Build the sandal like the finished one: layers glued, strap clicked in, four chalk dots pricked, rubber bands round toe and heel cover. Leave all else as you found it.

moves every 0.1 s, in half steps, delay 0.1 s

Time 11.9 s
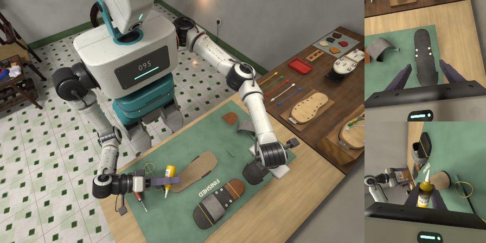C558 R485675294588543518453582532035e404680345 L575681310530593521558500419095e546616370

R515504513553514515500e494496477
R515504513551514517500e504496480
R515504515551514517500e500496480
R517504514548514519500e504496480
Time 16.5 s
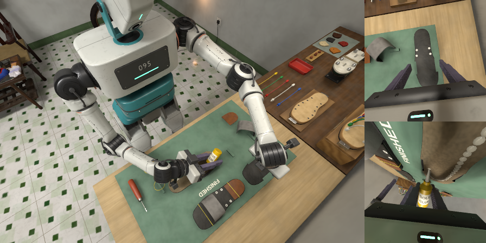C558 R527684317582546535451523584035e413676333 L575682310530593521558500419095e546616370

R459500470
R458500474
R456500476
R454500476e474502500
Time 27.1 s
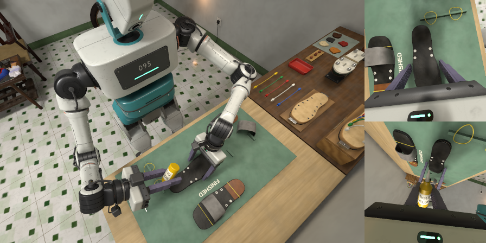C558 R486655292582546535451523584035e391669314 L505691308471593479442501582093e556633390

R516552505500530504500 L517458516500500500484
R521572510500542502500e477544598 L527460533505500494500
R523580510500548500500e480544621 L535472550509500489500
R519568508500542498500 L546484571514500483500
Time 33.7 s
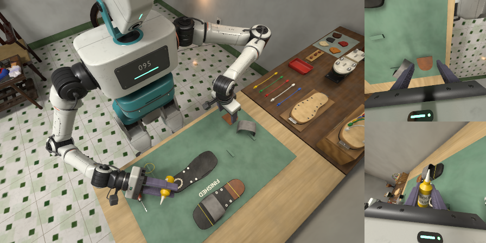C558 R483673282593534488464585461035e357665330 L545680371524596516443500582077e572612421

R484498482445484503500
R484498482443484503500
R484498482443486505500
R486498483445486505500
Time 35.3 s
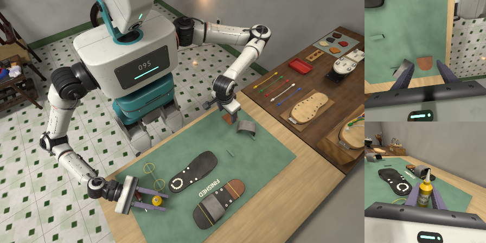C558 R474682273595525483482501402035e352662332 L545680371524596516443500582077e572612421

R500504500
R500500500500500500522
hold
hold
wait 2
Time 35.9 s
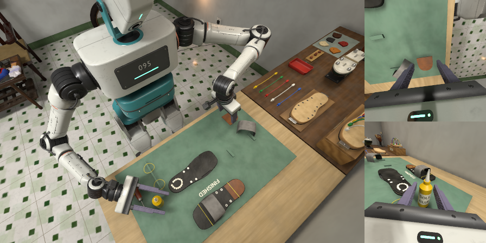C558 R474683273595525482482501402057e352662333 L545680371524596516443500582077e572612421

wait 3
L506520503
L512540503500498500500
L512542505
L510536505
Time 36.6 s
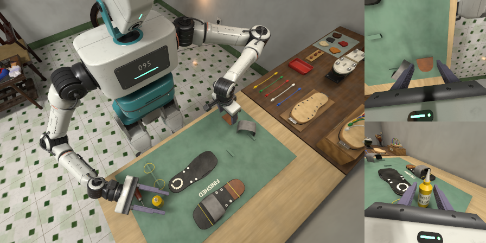C558 R474682273595525483482501402057e352662332 L546684371524596517443500582077e572613422

L508530505
L506524505
L502512502
hold
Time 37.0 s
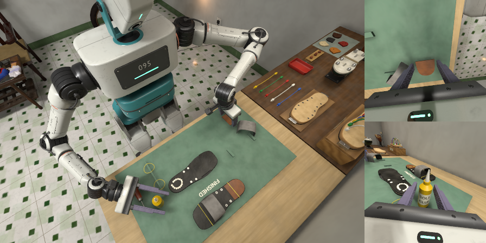C558 R474682273595525483482501402057e352662332 L548690372524596517442500582077e571616424

L500500500
L500500500500500500482
hold
hold
hold
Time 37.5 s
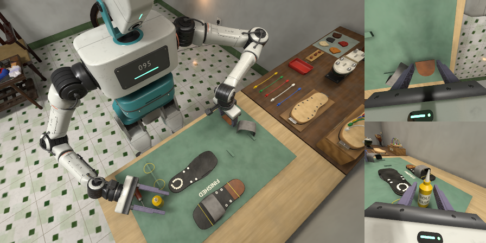C558 R474682273595525483482501402057e352662332 L548691372524596517442500582076e571616424

hold
hold
L500500500500500500493
L500500500500500500504
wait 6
R492476501 L498474496498496500500
R482452502 L495454491498492500500
R476444504502500502500e465464489 L488460479494478499500
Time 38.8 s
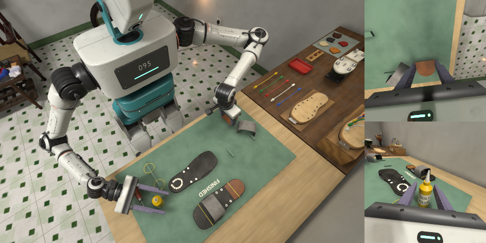C558 R473680273595525482482501402057e351661332 L548689372524596516441501581064e571615424

R473446506505502507488e461456484 L479480464488464499500
R469458509511506515500e452436473 L472492453484454500500
R464472515516508522500e451422467 L467496447484448502500
R464490517522512526500 L467498445484446502500
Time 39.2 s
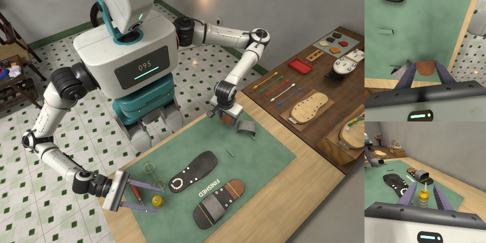C558 R467669274593532481479504402057e342650328 L544683365520597514423507564064e571615418

R464506519527516533500 L467500445484444502500
R460516518529520537500 L467498443484444502500
R458524518528524541500 L467498443486444503500
R456528518526528541500 L467498445488444503500
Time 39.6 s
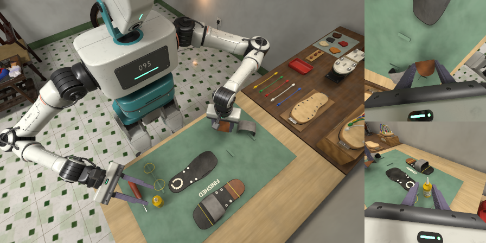C558 R459670278580557480466515407045e336638322 L537683352513599510404510526064e569617409

R456530518524530540500 L467498445487444505500e487504463
R454530520522532542500 L465496444487444505500
R452526520518534542500 L467496445489442507500
R452526518516536540500 L467498445489442507500
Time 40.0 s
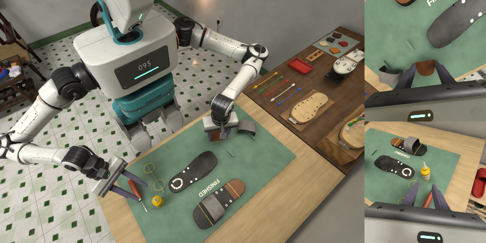C558 R449676282553582477442516420045e341634312 L529682340507600505402508482064e566619399

R456524518513534537500 L467498443491444507500
R464518515509528531500 L467496443491444507500
R475512512506520523500 L467498445493442509500
R485506507503510512500 L467498445495442510500
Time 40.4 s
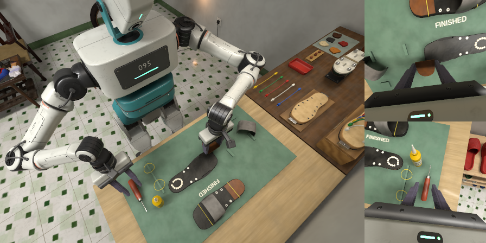C558 R440680286524594476421504439045e353641305 L522682328500600500419500442064e561622391

L465496444495442510500
L465496444495444510500
L467496445497444512500
L469496445499442512500
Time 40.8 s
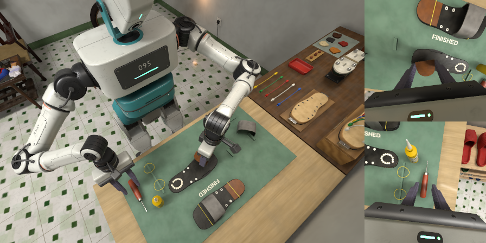C558 R438681287517596476418500442045e356643303 L514681316493600496451493413064e556624383

L467496443499442512500
L467498445499444514500
L467498445501444514500
L467496445503444514500
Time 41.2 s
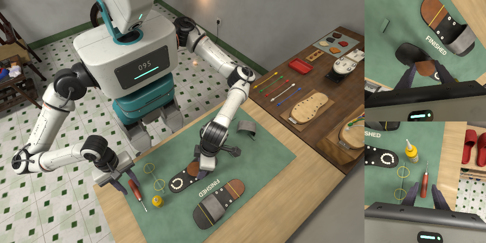C558 R438681287517596476418500442045e356643303 L507680303486599491494490401064e549626376

L467496445503444514500
L467496445502446516500
L469496449502450516500
L476496458503460512500
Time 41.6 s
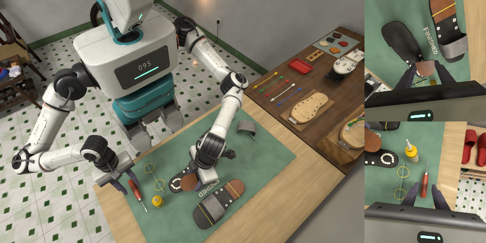C558 R438681287517596476418500442045e356643303 L499679291480597487536495407064e541626369

L483496470503470508500
L492498483501484506500
hold
L500500500498500500500
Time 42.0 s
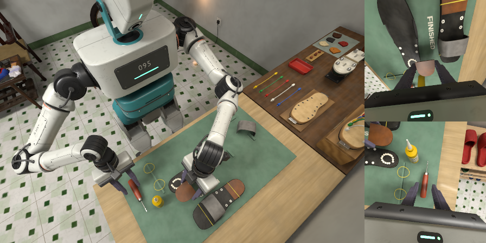C558 R438681287517596476418500442045e356643303 L495679284476596484557501418064e536626365

hold
hold
hold
L486510519
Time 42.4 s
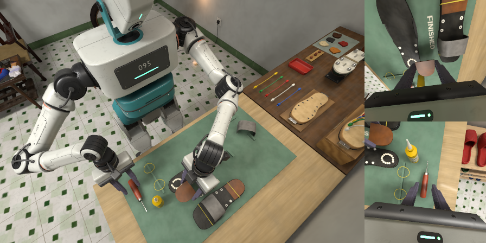C558 R438681287517596476418500442045e356643303 L495679284476596483557500418064e537626366

L470520537502500498500
L466526545
L468524543
L477524532
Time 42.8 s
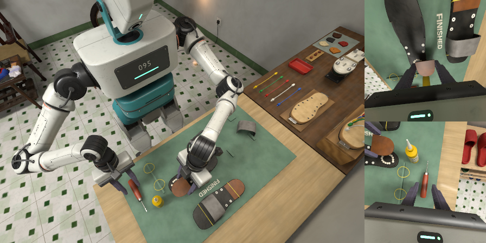C558 R438681287518596476418501442045e356643303 L490682291477596483557500418064e538630368

L488522517502502498500
L493520507
L498520502500500500500
L500518500
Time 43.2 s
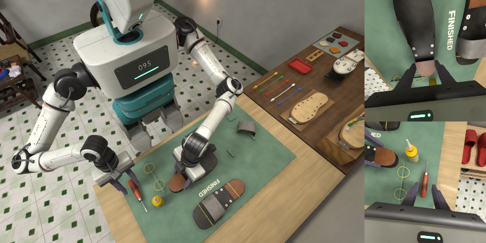C558 R438681287517596476418500442045e356643303 L487687295478596485557500418064e539633370

L502514498
L500510500
L500506500
hold
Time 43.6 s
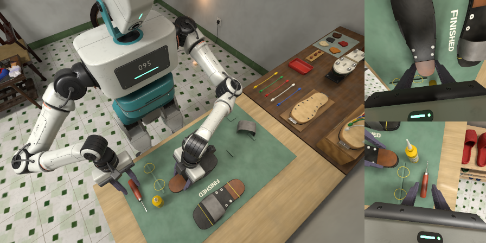C558 R438681287518596476418500442045e356643303 L487690295477596484557500418064e539635371

hold
L500502502500500500510
L500500502500500500513
hold
L500500500
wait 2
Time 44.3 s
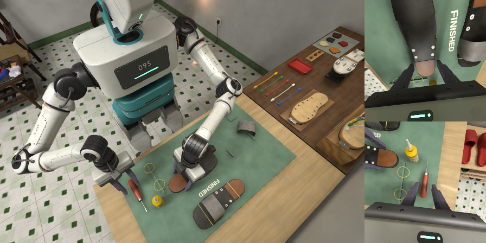C558 R438681287517596476418500442045e356643303 L487690295477596484557500418077e539635371

L496498498
L491496493
L489496493
L491498493
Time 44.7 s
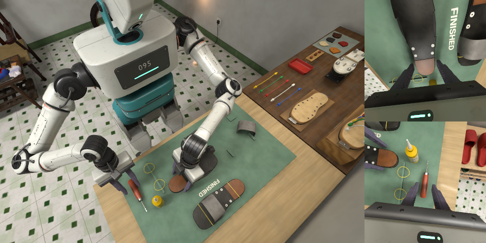C558 R438681287517596476418500442045e356643303 L486689295477596484557500418077e538635370

L493498493
L491496493
L489496493
L489496493
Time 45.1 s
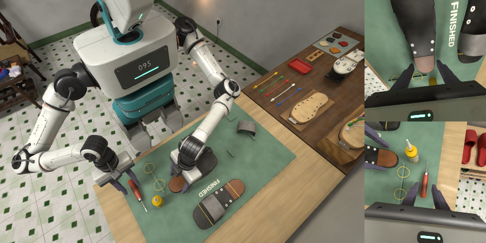C558 R438681287517596476418500442045e356643303 L484689293477596484557500418077e536634369

L491496493
L491496493
L491498493
L491498493
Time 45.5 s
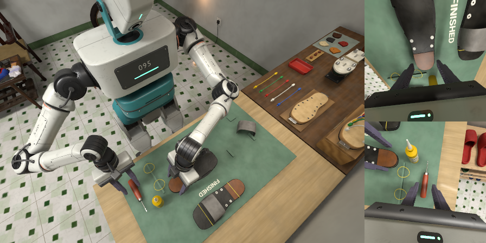C558 R438681287517596476418500442045e356643303 L481688292477596484557500418077e534633367

L494498495
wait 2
L500500500500500500460
L500500500500500500460
L500500500500500500460
hold
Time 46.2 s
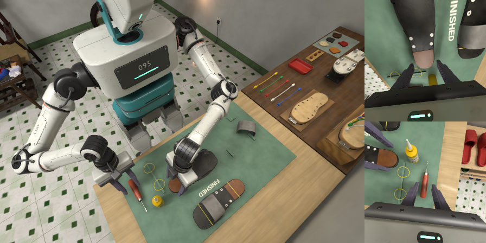C558 R438681287517596476418500442045e356643303 L480688291477596484557500418077e533633366

hold
L500500500500500500473
hold
hold
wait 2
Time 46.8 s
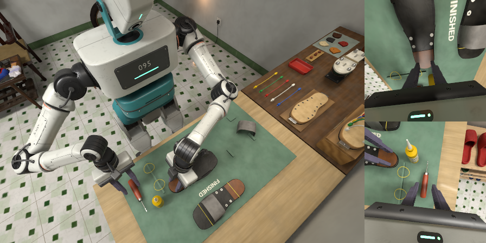C558 R438681287517596476418500442045e356643303 L480688291477596484557500418037e533633366

hold
hold
L500504500
L500510500
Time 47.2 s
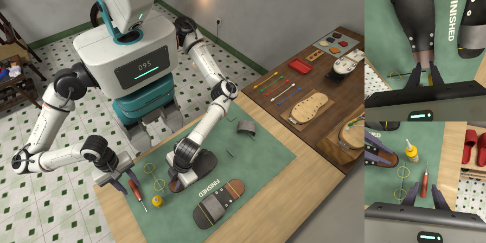C558 R438681287517596476418500442045e356643303 L480688291477596484557500418028e533633366

L502514500
L502516500
L504516502
hold
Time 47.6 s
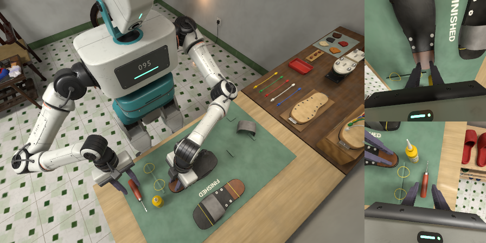C558 R438681287518595476418500442045e356643303 L480689291477596483557499418028e533634366

hold
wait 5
L508492505
L513468509502502498540
L526448519498510498540
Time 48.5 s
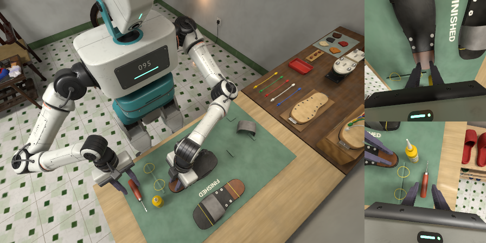C558 R438681287518596476418500442045e356643303 L481689291477596484557500418028e534633367

L541446532494520495540
L556450546491532493540
L567456555489542489540
L571468557487548487540
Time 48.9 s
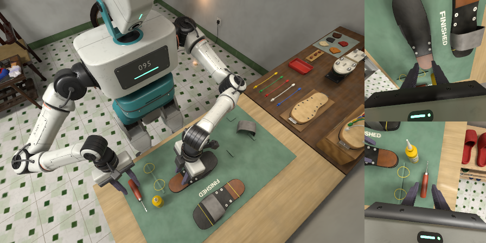C558 R438681287518596476418501442045e356643303 L488679296478596483548495412043e543629372

L569476555487552487531
L565486552487552487500
L564492550487552487500
L560496548489552487500
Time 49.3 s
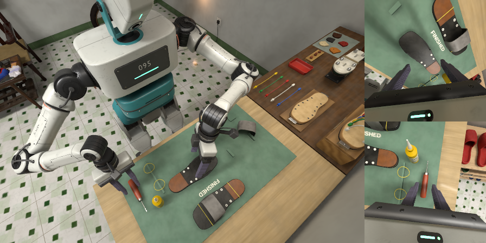C558 R438681287518596476418501442045e356643303 L505672310481596480507481402103e556626385

L558498546489552485500
L556500544489554485500
L556500544489554485500
L556500546489552485500
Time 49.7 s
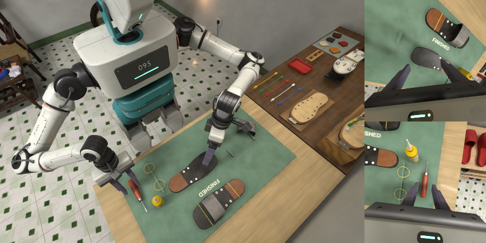C558 R438681287518596476418501442045e356643303 L518671320483596478466474410103e564624399

L556500546490552483500
L558500544490552483500
L558500544490552483500
L556502546490552483500
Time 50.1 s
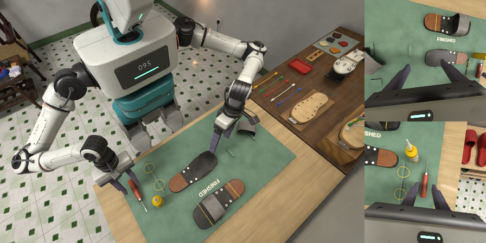C558 R438681287518596476418501442045e356643303 L531671330486596476431473433103e569622414

L556502546490552483500
L560502546492552483500
L564504550492552481500
L567510555492552481500
